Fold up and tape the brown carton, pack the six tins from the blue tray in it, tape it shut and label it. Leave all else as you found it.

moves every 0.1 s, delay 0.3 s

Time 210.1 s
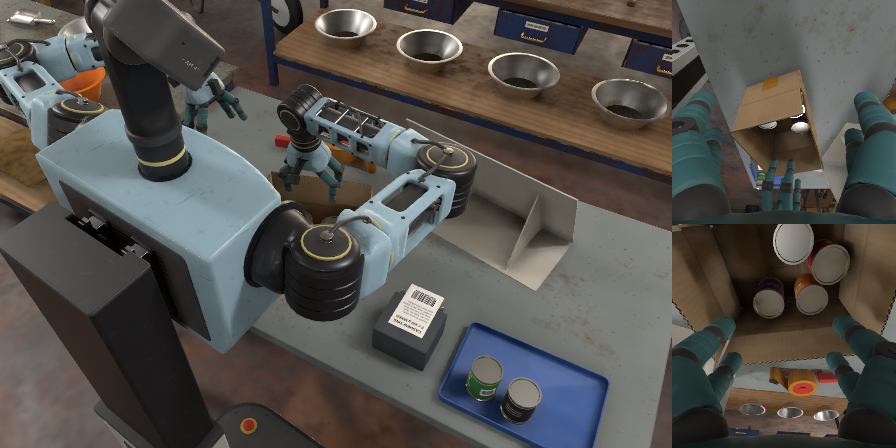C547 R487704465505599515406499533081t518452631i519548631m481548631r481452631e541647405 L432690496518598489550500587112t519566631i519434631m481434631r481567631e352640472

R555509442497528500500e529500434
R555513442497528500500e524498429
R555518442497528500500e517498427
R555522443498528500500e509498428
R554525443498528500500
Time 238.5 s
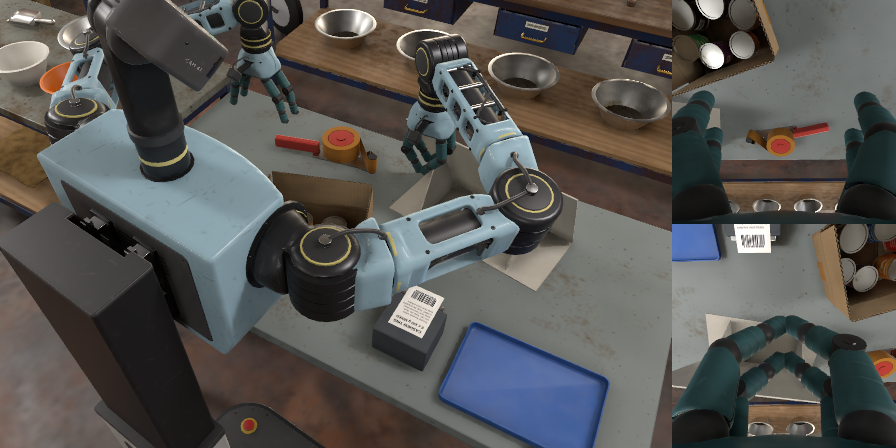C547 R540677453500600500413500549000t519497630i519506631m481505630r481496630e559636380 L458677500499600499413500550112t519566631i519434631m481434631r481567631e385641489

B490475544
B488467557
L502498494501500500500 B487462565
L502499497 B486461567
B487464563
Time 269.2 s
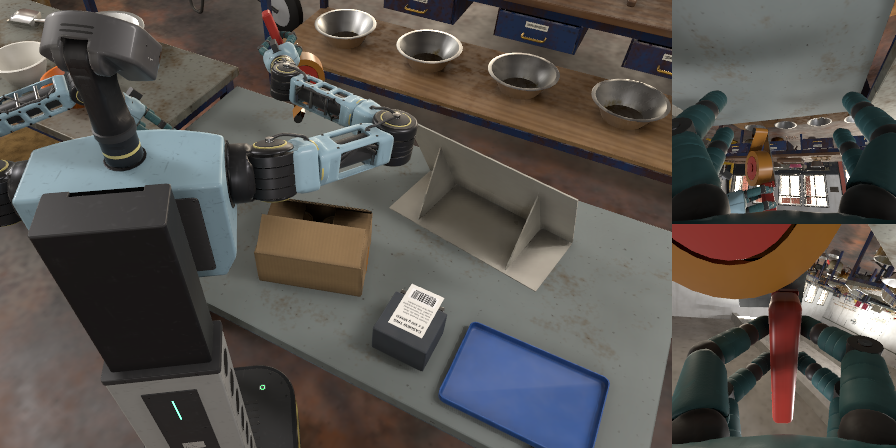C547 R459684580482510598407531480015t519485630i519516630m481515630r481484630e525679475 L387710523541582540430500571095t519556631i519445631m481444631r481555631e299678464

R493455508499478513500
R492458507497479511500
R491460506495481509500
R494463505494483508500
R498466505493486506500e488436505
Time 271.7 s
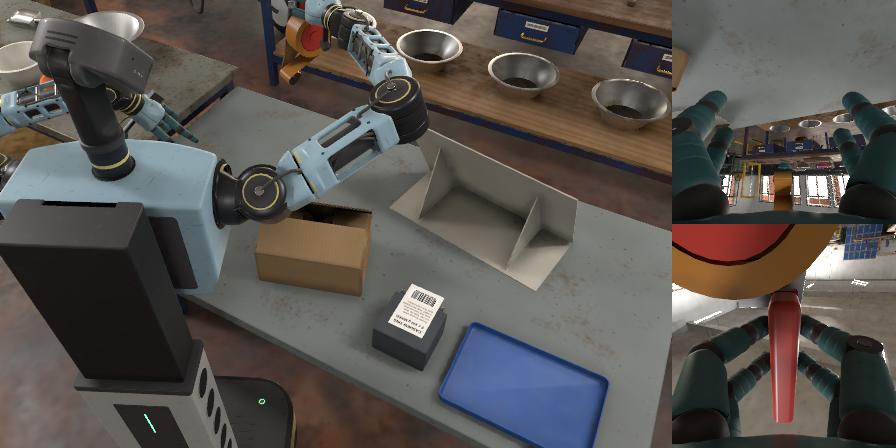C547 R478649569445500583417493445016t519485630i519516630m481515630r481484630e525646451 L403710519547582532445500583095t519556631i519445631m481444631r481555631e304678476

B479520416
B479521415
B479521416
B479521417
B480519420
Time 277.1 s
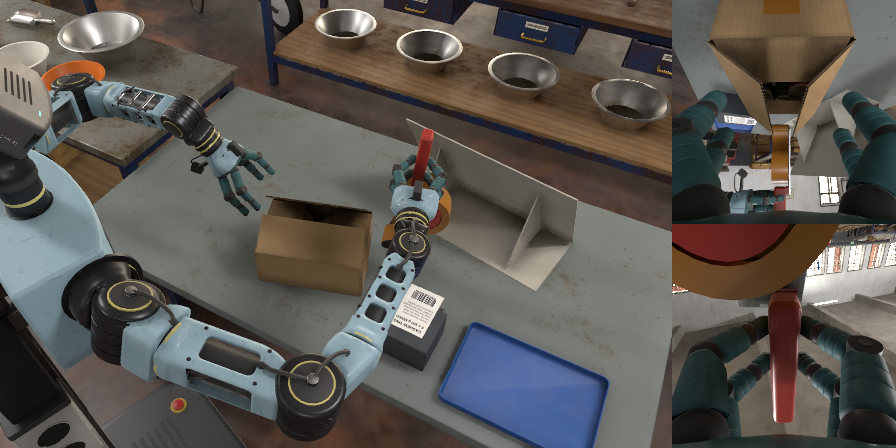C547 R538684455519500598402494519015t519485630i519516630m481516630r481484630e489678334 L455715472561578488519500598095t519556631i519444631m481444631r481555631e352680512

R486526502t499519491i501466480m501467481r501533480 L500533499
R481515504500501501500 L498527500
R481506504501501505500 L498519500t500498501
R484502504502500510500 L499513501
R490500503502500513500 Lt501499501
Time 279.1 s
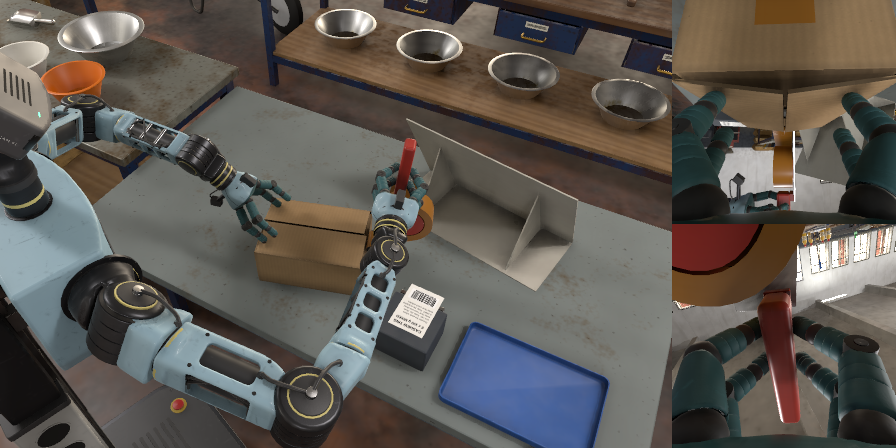C547 R530690457520501598404481520016t518481631i519512629m481516630r481484630e488683333 L461732470570570486520499598096t518556631i519444631m481444631r481555631e353692509

R484482504497500486500t500522490i500470482r500533480
R475482505498500487500 Lt502500499
R469486506498500488500
R467492507498500490500
R472500506499500493500 Lt502501500
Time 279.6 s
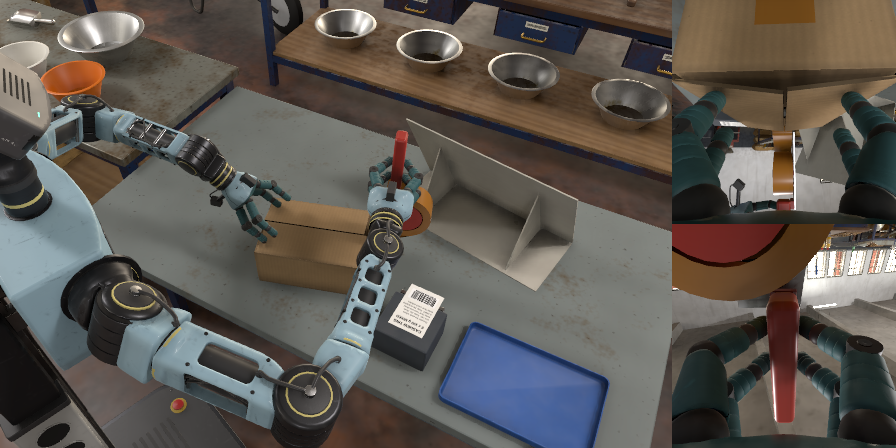C547 R527686457520501598402498520016t519484630i519516630m481516630r481484630e488681333 L461732470570570486520499598096t519556632i519444631m481444631r481555631e353692509

R480505505 Li500501501
R486506503
R487503504500500502500
R480501505500500501500
R470501507500499498500
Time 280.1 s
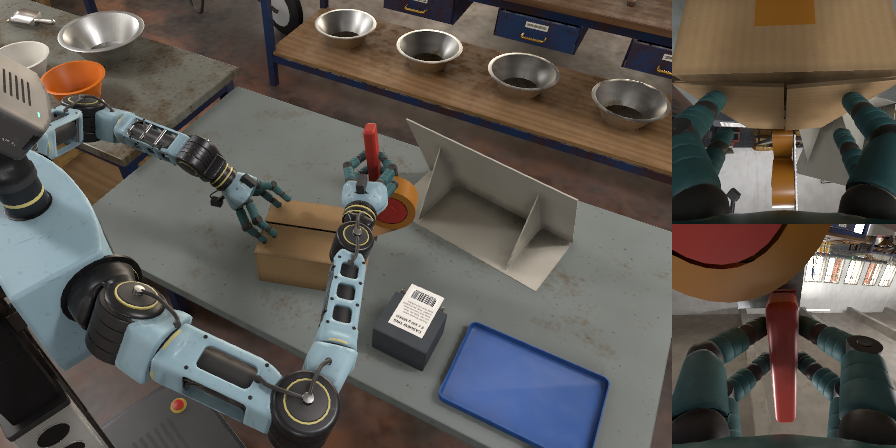C547 R515684459520500598403512520016t518484630i519515630m481516631r481484630e487683331 L461732470570570486520499598095t519556631i519444631m481444631r481555631e353692509

R461501509499499495500i500471483m500466480r500532481
R454501510499499494500
R449501511498500494500
R449502511498500494500
R452501510 Li500501500
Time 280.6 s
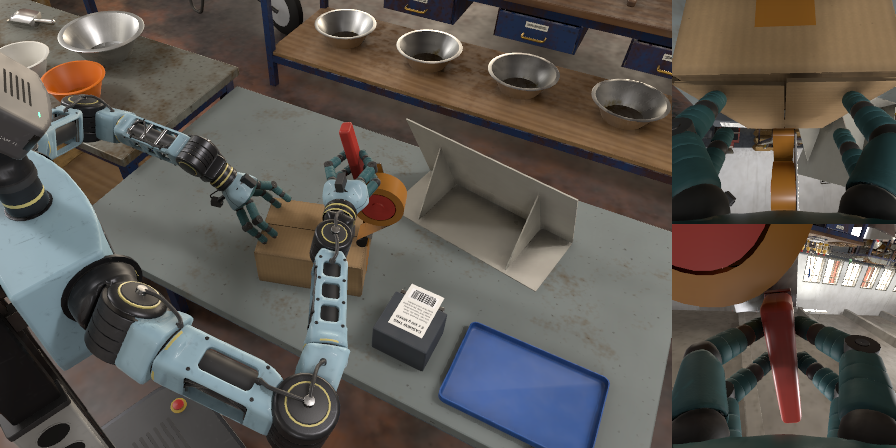C547 R505684462520500598403516520016t518483630i519515630m481516631r481485630e487685332 L461733470569571486520500598096t519556631i519444631m481444631r481555631e353692509

R455501510500499498500
R457501509
R458501509
R458500509 Lt501501500
R458500509
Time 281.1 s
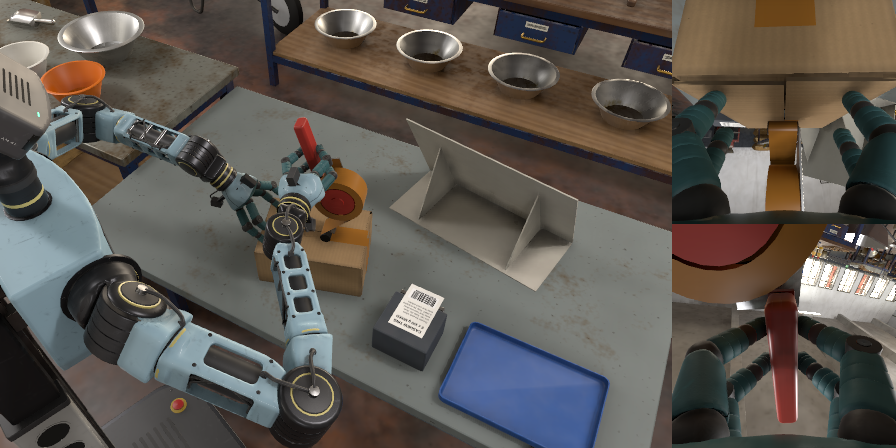C547 R484684466520500598405524520016t518483630i519515630m481516631r481485630e487689336 L461733470570570486520500598096t519556631i519444631m481444631r481555631e353692509

R459500509 Lt500501500
R462500508500500500500
R473500506499500496500 Lt500500499
R486500503498500493500
hold
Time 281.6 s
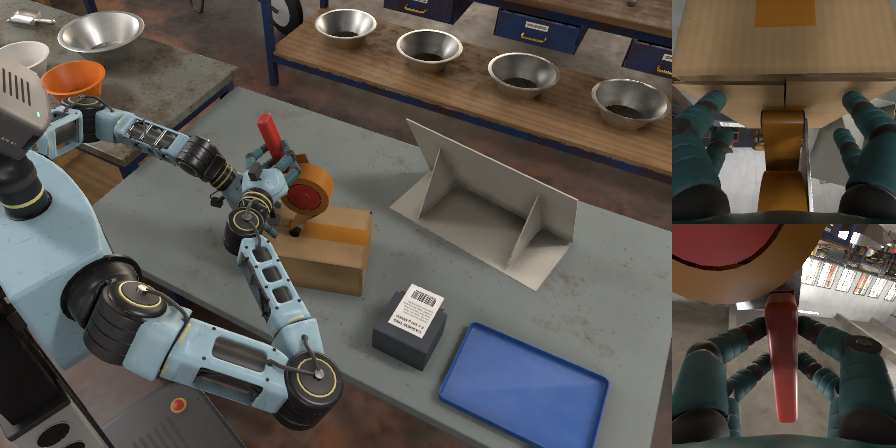C547 R466684469520500598405524520016t518483630i519515630m481516631r481485630e487696346 L461733470570570486520500598096t519556631i519444631m481444631r481555631e353692509

R500499500499500496500 Lt501501500i500501500
Ri500468482
hold
hold
L490492503500499501500t500493500i500507500m500505500r500494500
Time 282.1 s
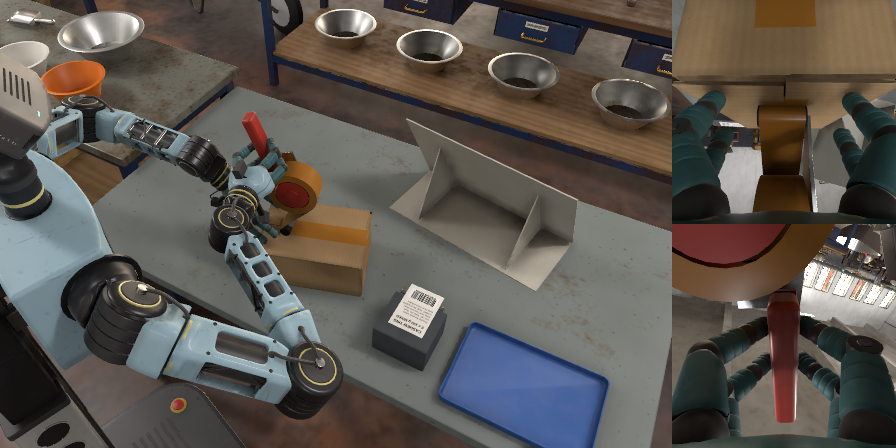C547 R461685470520500598407530519016t519484630i519516630m481516631r481485630e487698351 L461733470570570486519500598096t518556630i519444631m481444631r481555631e353692509

L480479508499497501500t500487500i500513500m500511500r500488500
L462465518497492503500t500487500i500513500m500511500r500488500
L448458527495487505500t500487500i500513500m500511500r500488500
L440453533493482506500t500487500i500513500m500511500r500488500
R498499499 L441448535491480507500t500487500i500512500m500511500r500488500
L449439533490477508500t500488500i500512500m500511500r500488500
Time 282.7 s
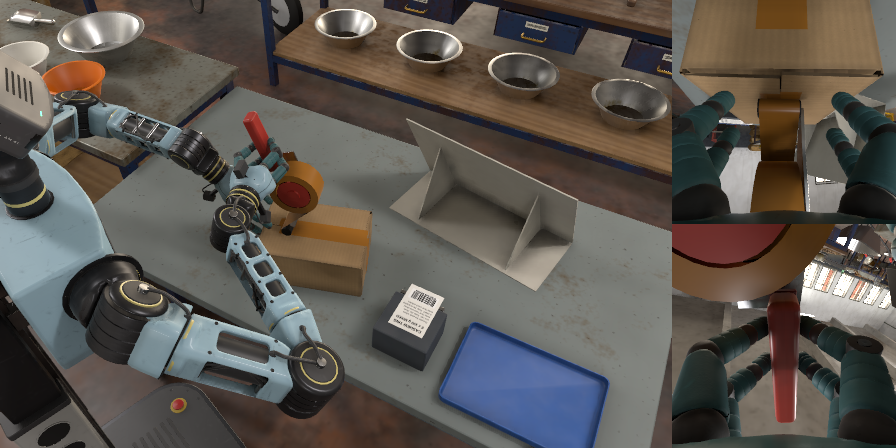C547 R462685471520500598407531519016t519484630i519516630m481516631r481485630e487698351 L456727473569571488516502599075t519545631i519453631m481452631r481547631e347689510

R498499499500500499500 L458431531490475509500t500488500i500512500m500512500r500488500e470464497
R493500500499500495500 L464426530490474510500t500488500i500512500m500512500r500488500
R486502501498500489500 L468424529489474510500t500488500i500512500m500512500r500487500
R476505504497500484500 L473423526489473510500t500488500i500512500m500513500r500487500
R469508506496500482500 L481425519488472510500t500495500i500512500m500513500r500488500
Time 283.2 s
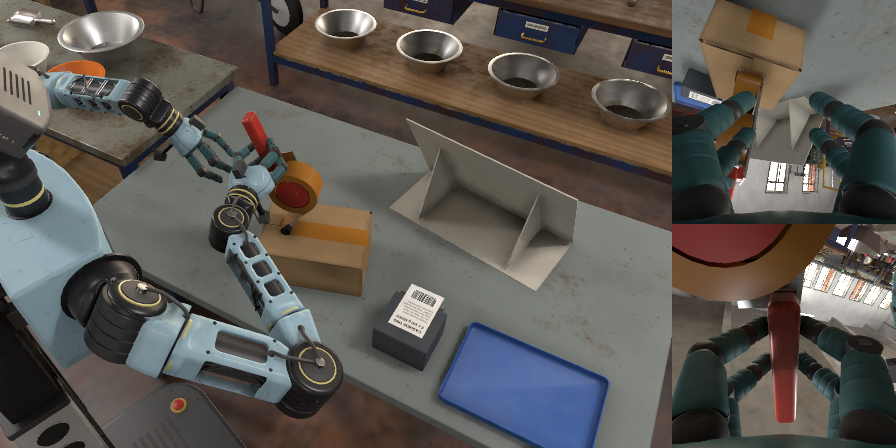C547 R461685471520500598407531519016t519484630i519516630m481516631r481485630e487698351 L432704488564577499484514598040t519527631i519470631m481467632r481530631e325674510

R465511506496500481500 L502432504488471511500t500496500i500505500m500511500r500494500
R464513506496500481500 L526441486488471511500t500498500i500505500m500506499r500495499e579465507
R465516506496499480500 L550455469489472511500t500495498i500506497m500507497r500493497e594459497
R466519505495499480500 L565468459491473510500t500488494i500519491m500518491r500481491e592452483
R467521504495499480500 L572485455492476508500t500497499i500505498m500506498r500495498e585459473
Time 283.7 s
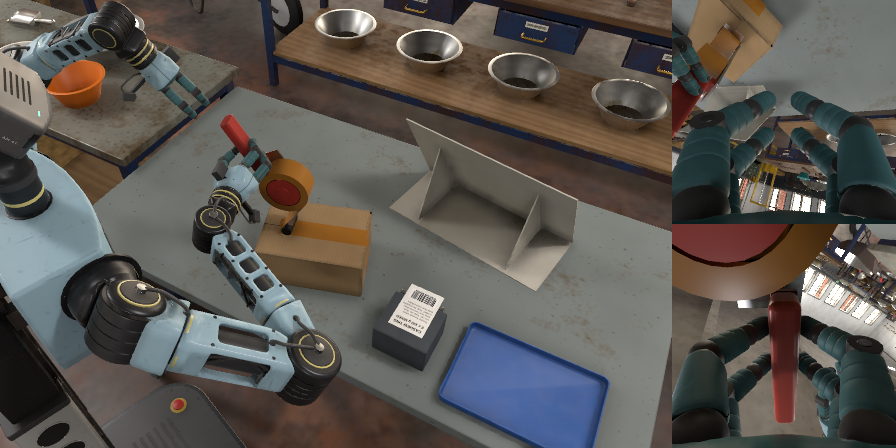C547 R451687473521500598415550518016t519485630i519516630m481516631r481485630e486701359 L422672498551586508445525580010t519513631i519486631m481485632r481514631e331663512

R467523504496500480500 L574500455494479506500t500495498i500509496m500510496r500491496e578470466
R468525505496500480500 L573516458494482505500t500493497i500512494m500514494r500488494e571486463
R470527505496500480500 L573527461495484504500t500504502i500495503m500496503r500505503
R473529505495499480500 L572535463495486503500m500495503
R475530504495499481500 L570539464496487502500m500495502
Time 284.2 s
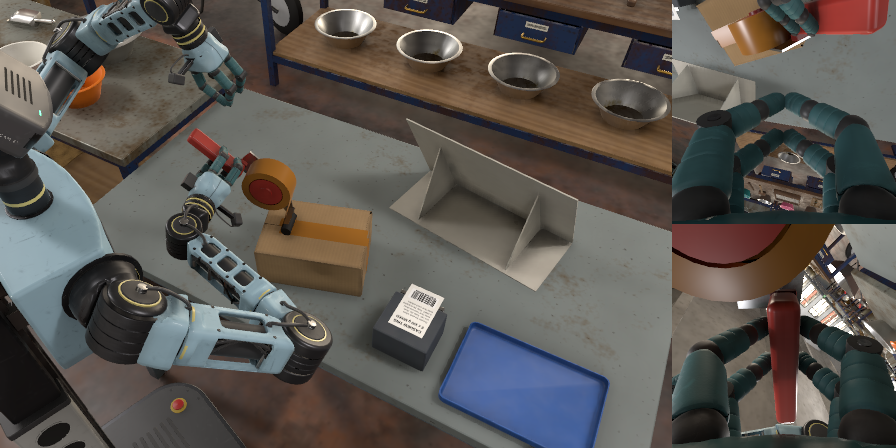C547 R437696475520500598434574514016t519484630i519516630m481516631r481485630e481705370 L448661483533594510416524549000t519507629i519494628m481493629r481506628e369646505

R477532504495500481500 L563548467496489502500
R478532503496500481500e488506516 L553558473497490501500
R481532503496500482500 L537570483498493500500
R484529503497499484500 L522577492
R490520502 L509582499
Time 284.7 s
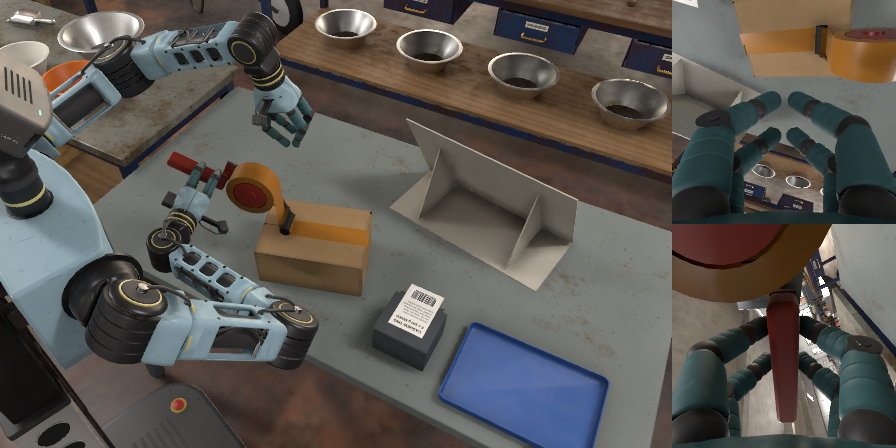C547 R425708478520500598459591509016t518484630i519516630m481516631r481485630e475710378 L479675468523597509406520528005t519511631i519490631m481490631r481510631e397647485

R494510501499499499500 L502584501
R497502500500500503500 L500584503
L499581502e499538503
R499499499501500503500 L499566502
L498548501
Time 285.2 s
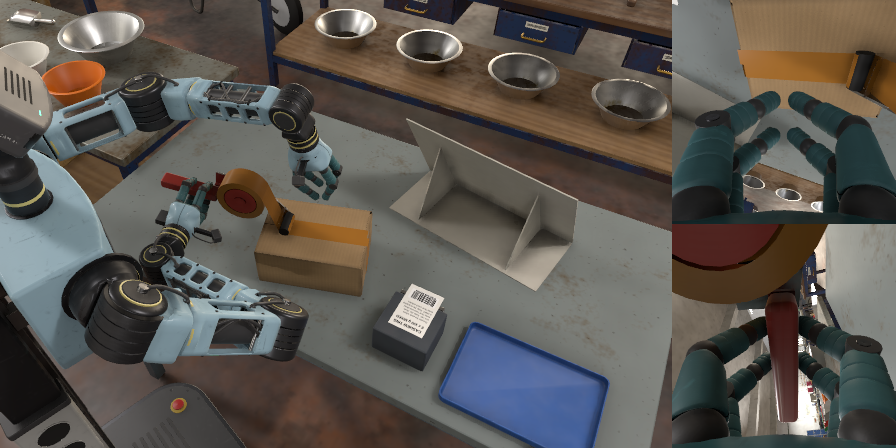C547 R420719479520499598479598505015t518484630i519515630m481517631r481485630e472712382 L490708465522597509404520522005t519511631i519489631m481489631r481511631e404663481

R494499501501500505500 L499526500
R488500503502500506500
R480500505502500506500
R476500506t501522490i499471482m499465479r499530482
R473499507
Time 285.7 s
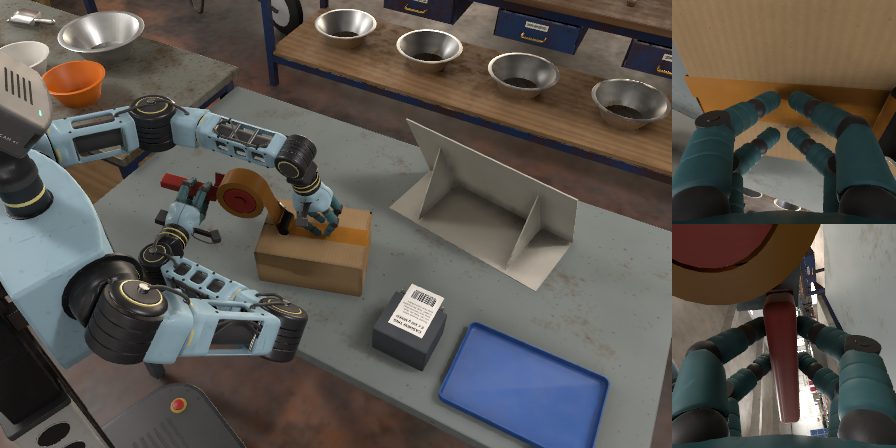C547 R419719479520500598476597505016t518483630i519514630m481517631r481485630e471712382 L490734465522597508405520522005t519510631i519489631m481489631r481511631e403675481

R473500507500500500500 Lt500503502
R475501506499500494500i499472483m499465479r499530482
R476504505497500488500
R478511504496500485500e485498518 Lt500504502
R478517503496500485500i499469482m499465479r499531482e484499516
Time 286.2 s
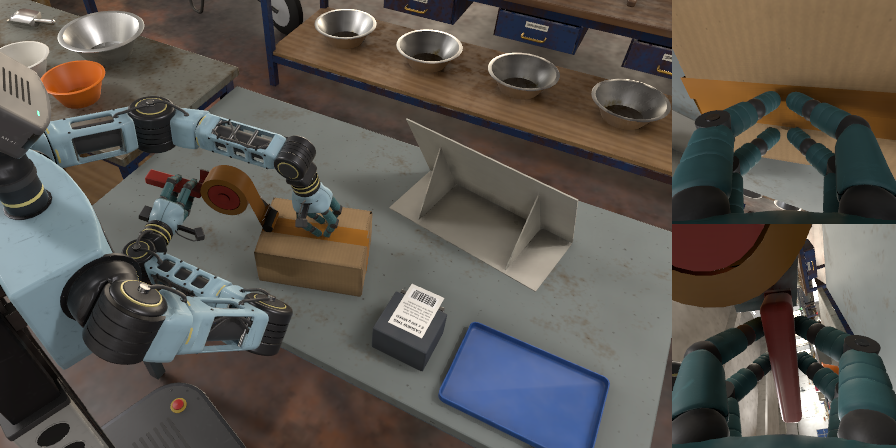C547 R410719482520499598473596506016t518482630i519513630m481517631r481485630e463716388 L489735466523597508405520522004t518509630i519489631m481489631r481511631e403676481

R483524502498499489500t500518492i499466481m499466479r499532481e485502510
R488528501 Lt500505502
R497526500
R503520498499500498500
R510511497499500496500 Lt500505502
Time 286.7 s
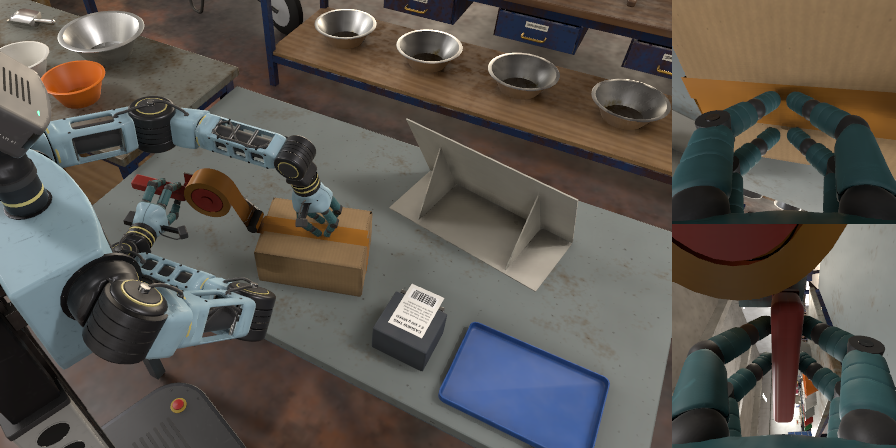C547 R400725484520499598492600502016t519486629i519517630m481516631r481485630e456716395 L489734465523597508405520522004t518510631i519489631m481489631r481511631e404676481

R513504497499500495500 Lt500506502
R511501497
R505502498499500498500
R504508499499501499500
R503513499500501500500 Lt501507503
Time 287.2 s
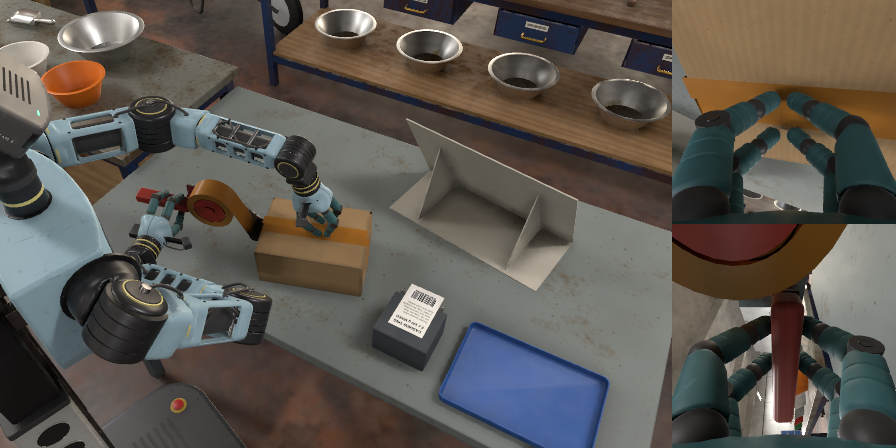C547 R401733483520499598496600502016t519486629i519517630m481516630r481485630e456718393 L490734465523597508405520522004t518510631i519489631m481489631r481511631e404676481

R503517499
R503518499
R503516499 Lt500508503
R502513499499500498500 L499503499
R502509499
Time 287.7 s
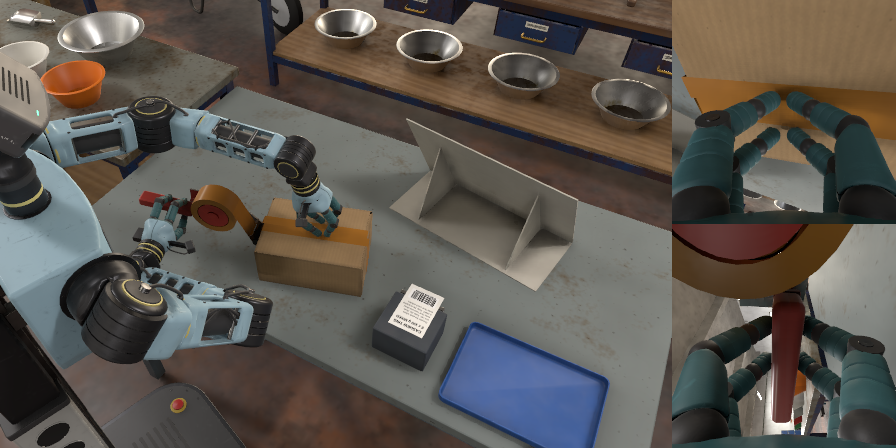C547 R402737483520499598494600502016t519486629i519518631m481515630r481484630e455719392 L490734466523597508405521522004t519510631i519489631m481489631r481511631e404676481

R501504500
R497500503499501497500 Lt500509503
R492498508499501496500
R488493514499500495500
R487490517499500495500i500465479 Lt500509503
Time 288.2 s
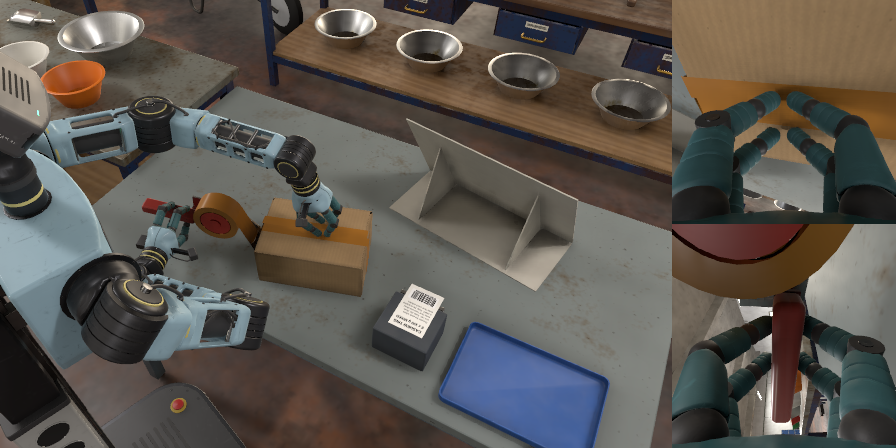C547 R402742483519500598494600502016t519486629i519518631m481515630r481484630e454720392 L490734466523597508405521522004t519510631i519489631m481489631r481511631e403676481

R491490513499500496500
R495494507
hold
Lt500510503
R500499499500500498500
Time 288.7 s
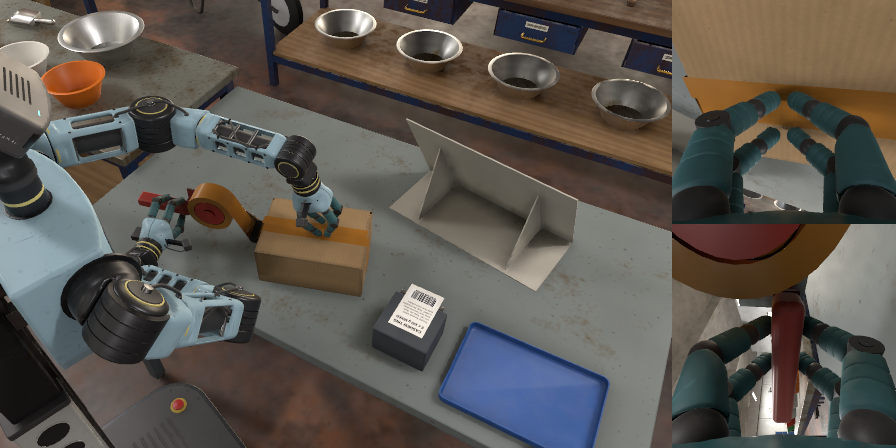C547 R398740489520499598498600501016t519486629i519517631m481516630r481484630e449720395 L490734465523597508405521522005t519510631i519489631m481489631r481511631e404676481

L499499499t500500502i500505500m500505500r500494500
R500499499499500497500 L500477498t500497501
L501450497t500495500i500505500m500505500r500494500
L501428495t500495498i500504498m500504498r500496498
L500421494t500488495i500515493m500515493r500484492e505461493
Rt499517493 L497420494t500481490i500526484m500527484r500473483
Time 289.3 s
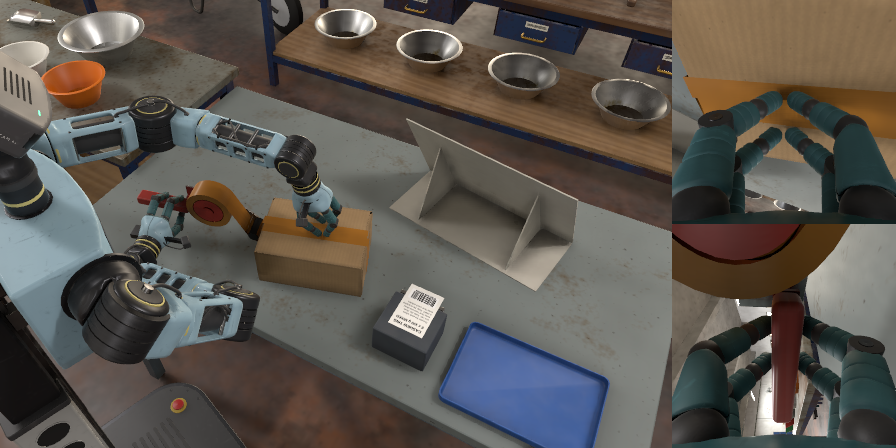C547 R398740489520500598499600501016t519486629i519517631m481516630r481484630e449719396 L490733465522597508405520522002t518510632i519492631m481492631r481507632e403675481

L492422497t500476485i500533476m500534476r500466475
L478428501i500533476
R500496501500500499500 L463435507t500478486
R502478506501500502500e507492505 L447447513e468478536
R506458512502500505500e513487508 L437458517e460484542
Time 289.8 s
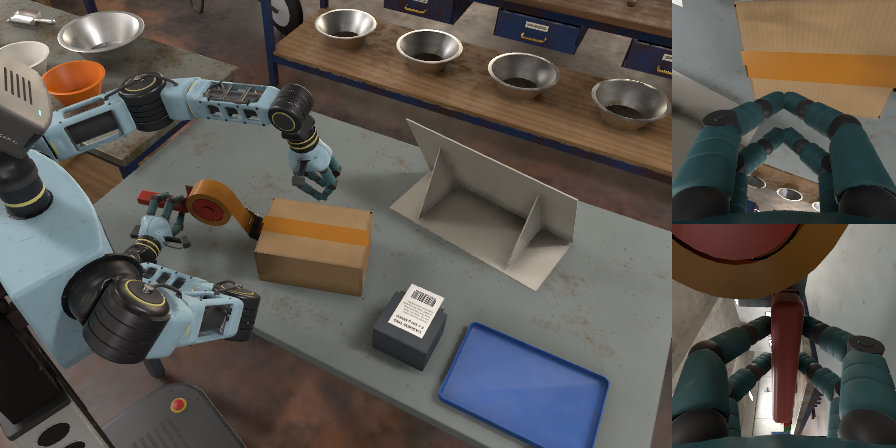C547 R398740489520500598500600500016t519485630i519517630m481516630r481484630e449719396 L490701464523597508405521522000t518505631i519495631m481495630r481505631e404660480

R508443515502500508500e516483510 L430466519e454489543
R510438516502500508500 L428470519e449488539
R513437515502500509500 L428471519e445484533
R517439513503500508500 L427472519e440479527
R530450505503500508500 L427472518e438482522
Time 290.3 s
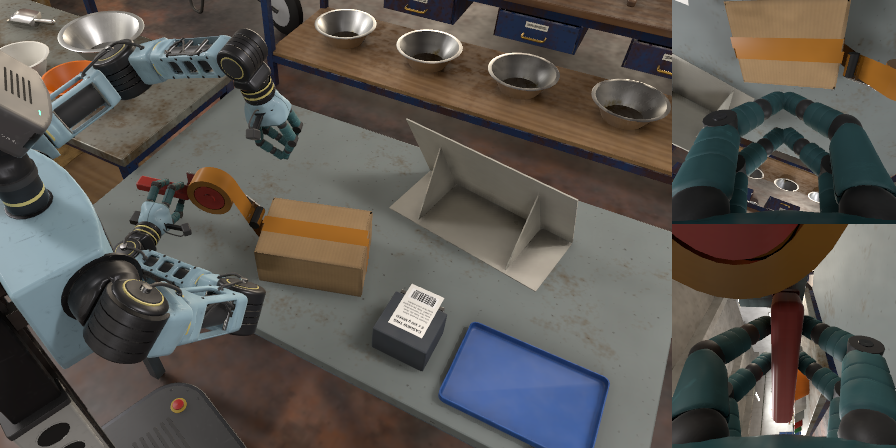C547 R400729493520500598494600501016t519485630i519517630m481516630r481484630e452716398 L468678469524597509405522522000t518504630i519495631m481495630r481504631e390651494

R543461496502500507500 L427471518e435482516
R555472488502500506500 L428471518e437488511
R560477484502500505500 L433473517e440492507
R561480483502501504500 L453481511e459496503
R561481483502501504500 L475490505
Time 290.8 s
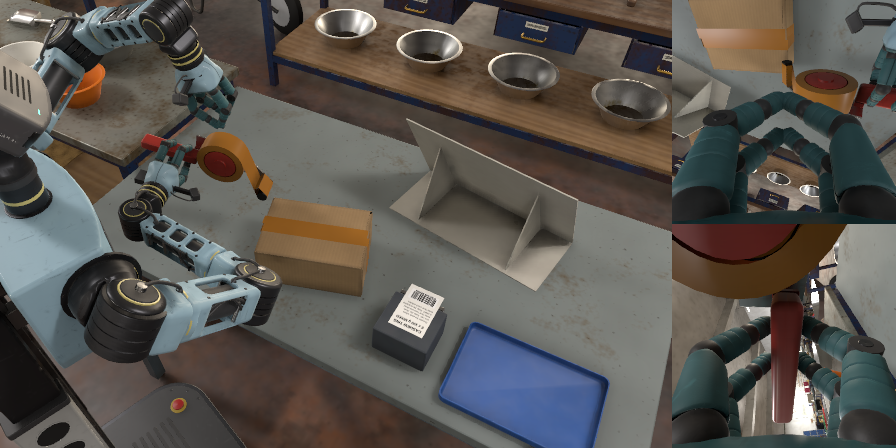C547 R410706497520501598480598504016t519485630i519517630m481516630r481484630e461709399 L437666478525597509405522522000t518504630i519495631m481495630r481504631e363643507

R560482481502501505500
R561482479502501505500
R559482475502500505500
R557482473502500505500
R556482471501500505500
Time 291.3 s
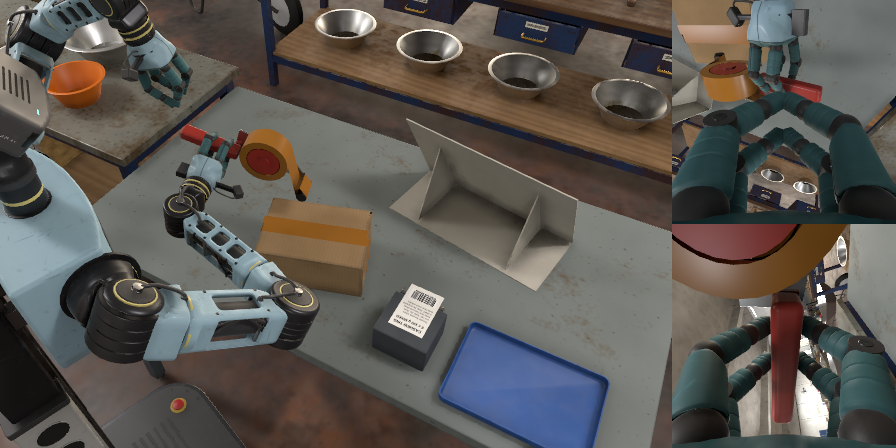C547 R436697491520500598471595506016t519485630i519517630m481516630r481484630e478703382 L419659482524597508405521522000t518504630i519495631m481495630r481504631e346641508

R555482470501501506500
R555483469501501506500
R553485470501502506500 L501502499500501500500
R545493472496509504500 L508512500498508501500e502503501
R535502476490517502500 L516524502496515502500
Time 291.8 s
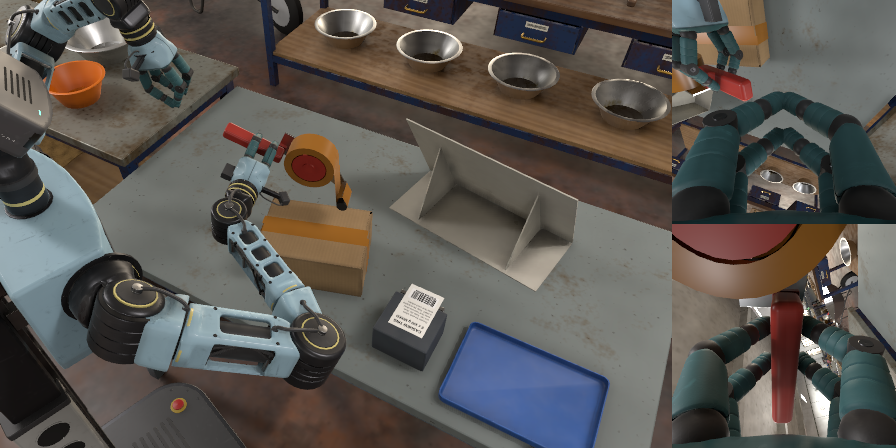C547 R459691481519500598462592507016t519485630i519517630m481516630r481484630e488694360 L419659482523597508405521522000t518504630i519495631m481495630r481504631e346641508

R527509478485522501500 L522533504495521502500
R524512480482523501500 L525536505495523501500
R524513479481523502500 L525537504495524500500
R524513479480522503500e505488515 L525536503495524499500
R525513478479521504500e505487515 L525536502494524498500
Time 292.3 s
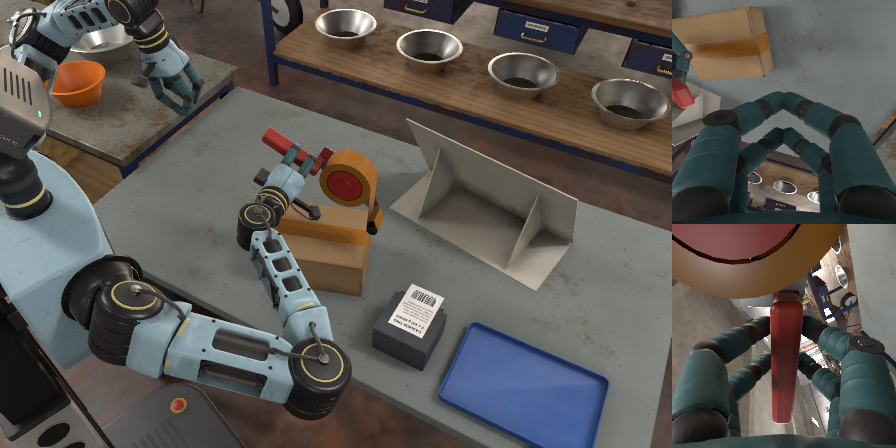C547 R481688468534510593455589507016t519485630i519517630m481516630r481484630e490686346 L424665483521598502408519535000t518504630i519495631m481495630r481504631e348644509

R525513478478520505500 L525536503494523498500
R526513478477519507500 L526537503494523497500
R526513478476518509500 L526537503494523496500
R527513478476516511500 L526537503494524495500
R527513478476514512500 L524535503494522495500
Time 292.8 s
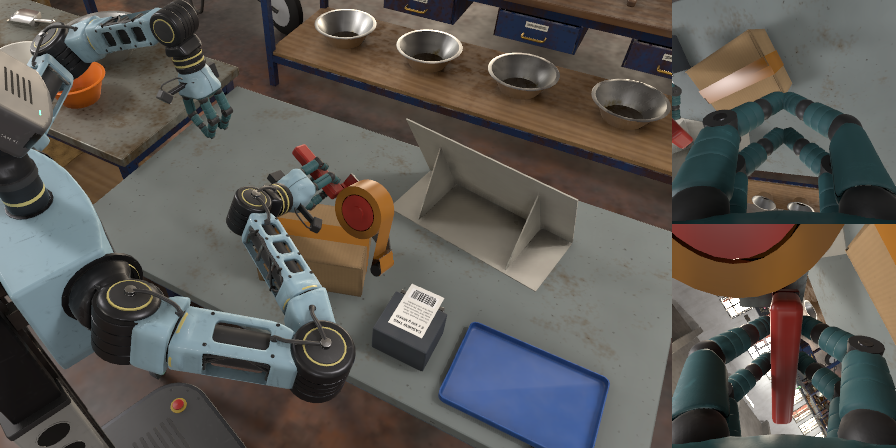C547 R493695459559537572450587497016t519485630i519517630m481515630r481484630e492681350 L435681484519597486426524563000t518504630i519495631m481495630r481504631e355653511

R528514477477512514500 L516524502496516496500
R529514477477511516500 L508512501
R530514476478509519500
R529513476479507520500
R530513475481505522500
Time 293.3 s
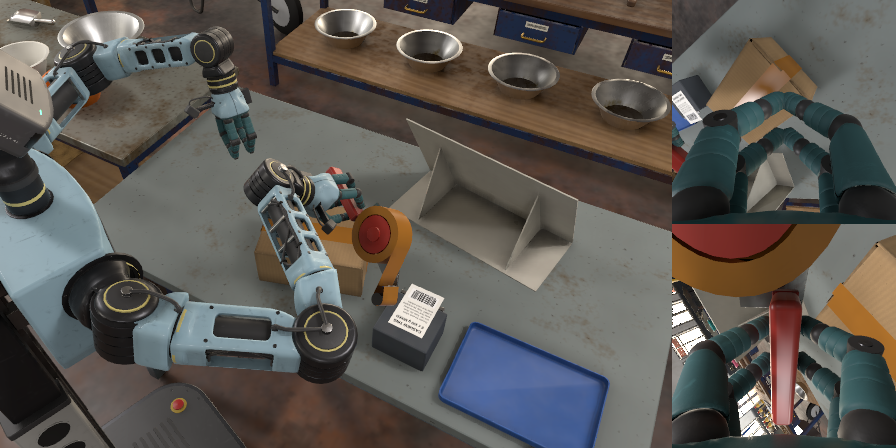C547 R506702449563566540434573483016t519485630i519517630m481515630r481484630e493678355 L446696486517594471451534580000t518504630i519495631m481495630r481504631e363662511

R531514475483503523500
R532514475486501525500
R532514475488500526500
R532514475491498526500
R530513476494496525500
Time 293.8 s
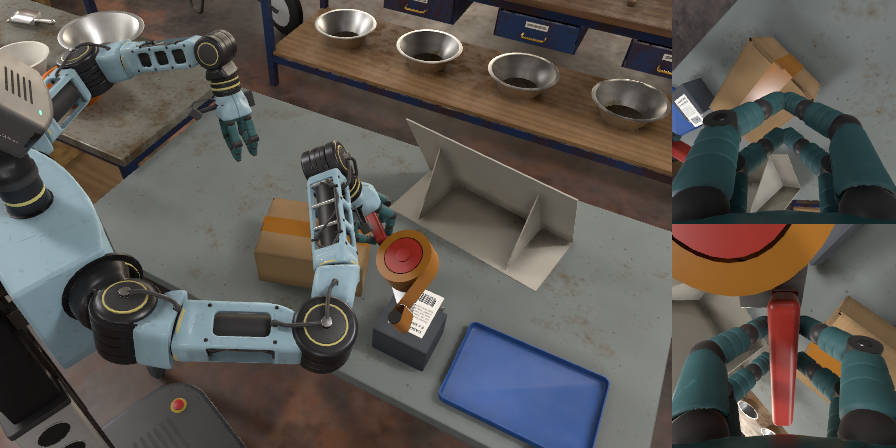C547 R518709439544589514415546474016t518484630i519516630m481515630r481484630e493675357 L447697486517594470453534581000t518504630i519495631m481495630r481504631e363663511

R521509483497497517500t500520491m500467481
R509503491498498508500
R501499497
hold
hold
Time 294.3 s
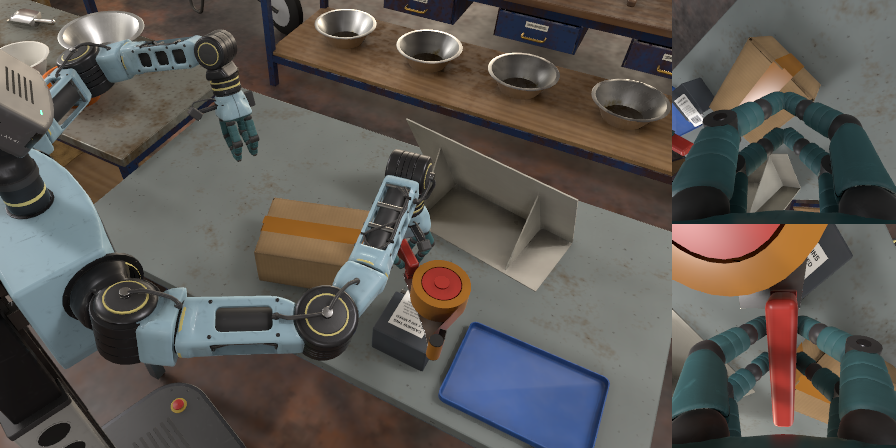C547 R532716428502600501406502467016t518484631i519515630m481515630r481484630e493675362 L447697486517594470453534581000t518504630i519495631m481495630r481504631e363663511

L498500500
B497498508
B491495521
B485490537
B480487551
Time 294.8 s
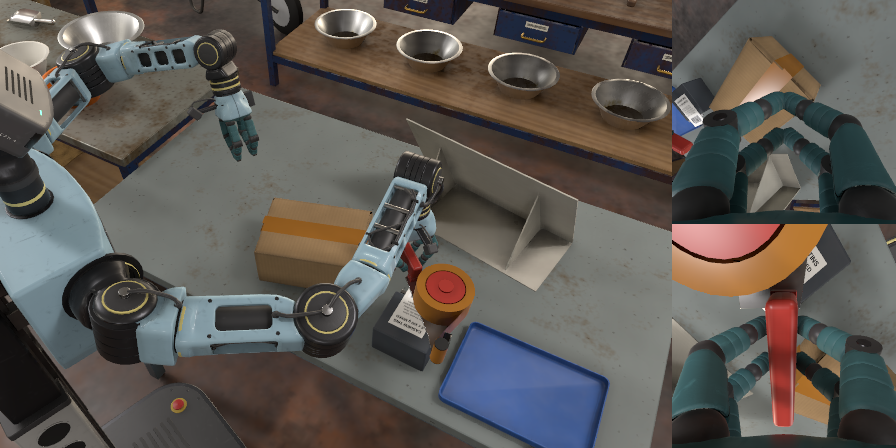C547 R533717428501600500406501466016t518484631i519515630m481515630r481484630e493675362 L447697486517594470453534581000t518504630i519495631m481495630r481504631e363663511

B476484562
R498498499498500500500 B472482570
B471480574
B471479575
B472480572
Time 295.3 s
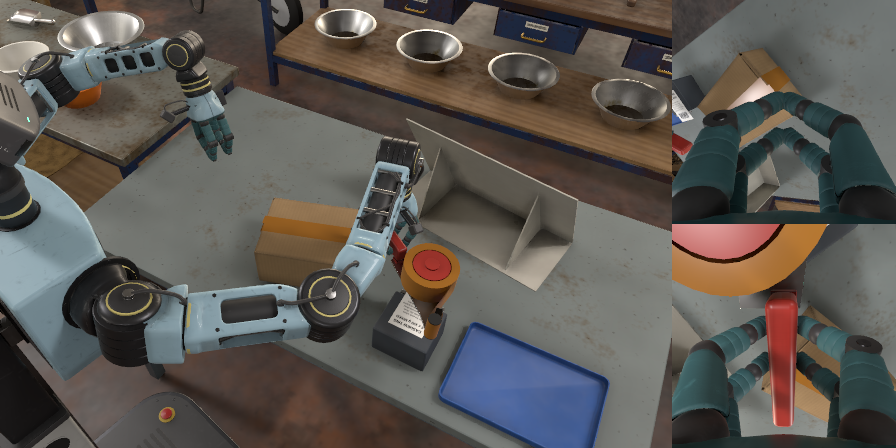C547 R524716441501600501412501453016t518484631i519515630m481515630r481484630e494675370 L430697486521594473442534574000t518504630i519495631m481495630r481504631e343663499

B474482566
B478486557
Rt501521490i499468480m499468481r499533481 B482489544
B488493529
B495496514
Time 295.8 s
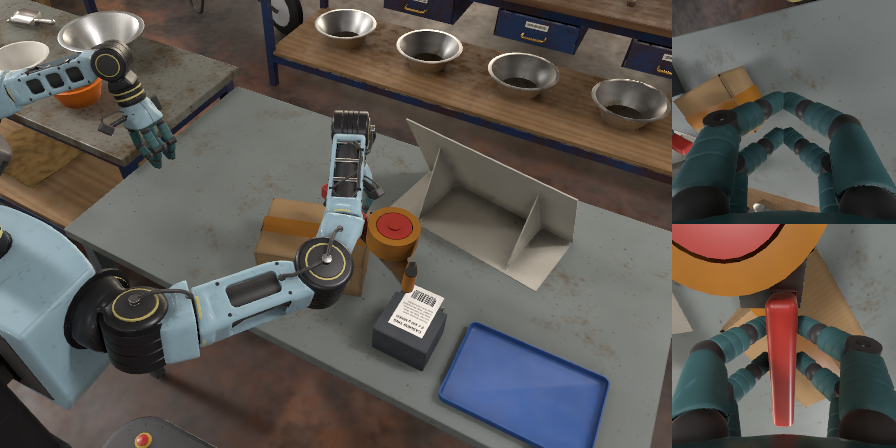C547 R502717460500600500427500432016t518484631i519515630m481515630r481484630e491675385 L401697480528594480425534557000t518504630i519495631m481495630r481504631e313663471

B503497508
R500498500500500499500 B512493513
B522487524
B531481535
R501500500 B538476544
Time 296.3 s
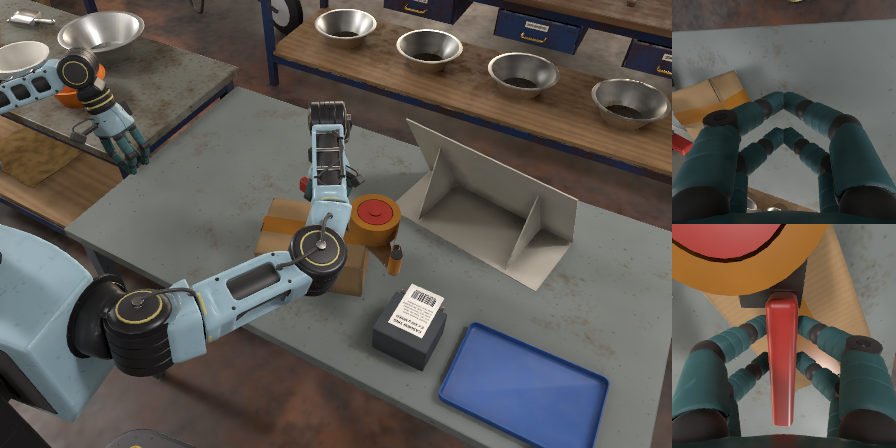C547 R493716466500600500433500425016t519484631i519515630m481515630r481484630e489675391 L390697476530594482420534549000t518504630i519495631m481495630r481504631e305663459

B545473551
B550470557
B553469561
B554468563
B554469561
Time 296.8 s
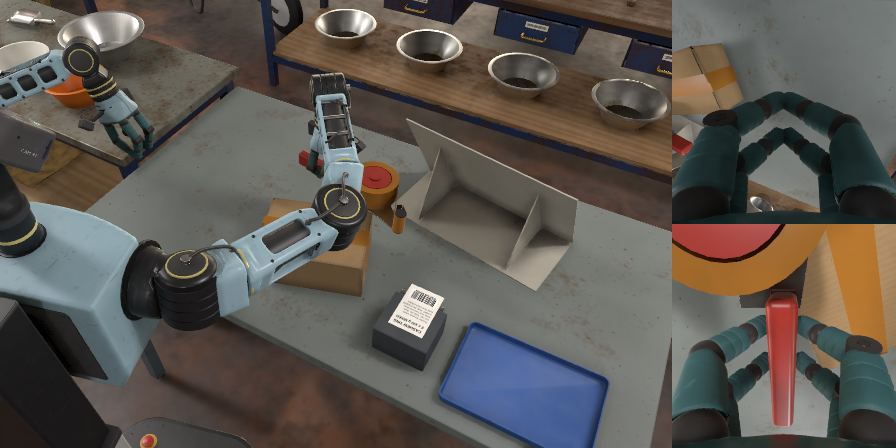C547 R493717494500600500444500417016t519484631i519515630m481515630r481484630e499675419 L389697491531594486414534538000t518504630i519495631m481495630r481504631e306663462

B551470558
B547472554
B541475548
B533480539
B525485528
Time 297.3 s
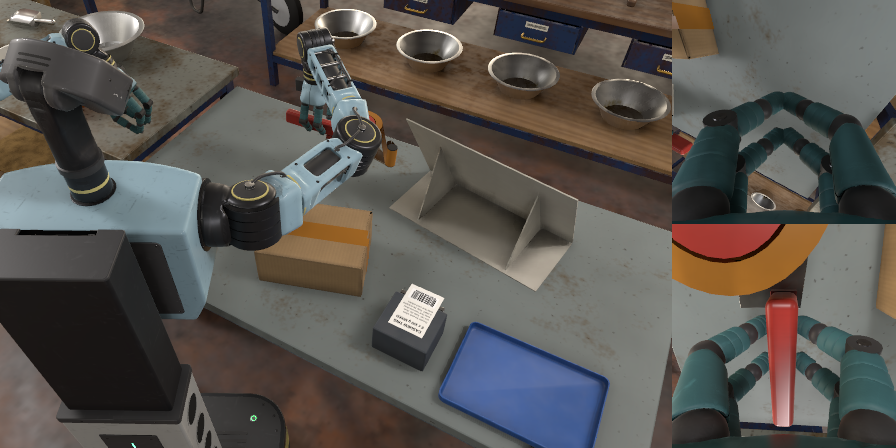C547 R483717540500600500463500407016t519484631i519515630m481515630r481484630e505675467 L383697514534594493408534519000t518504630i519495631m481495630r481504631e308663467

B515490518
hold
hold
hold
hold
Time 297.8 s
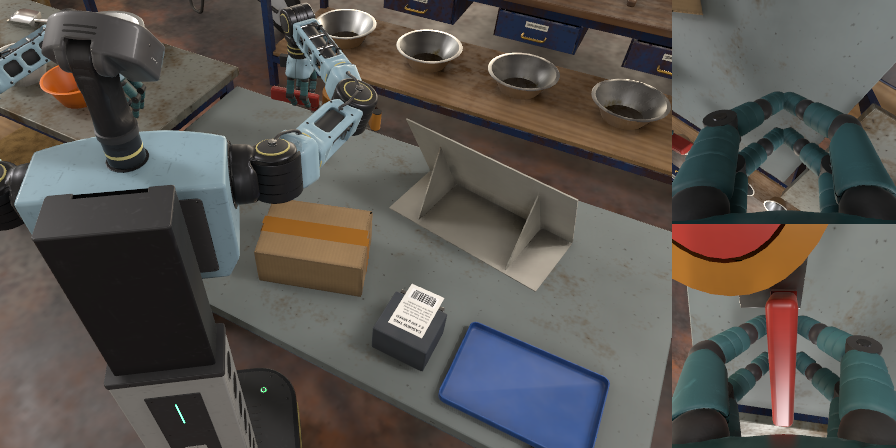C547 R473717565500600500475500403016t519484631i519515630m481515630r481484630e505675495 L376698526534594498406534507000t518504630i519495631m481495630r481504631e308663470

Rt499521489m500469482
hold
hold
hold
hold
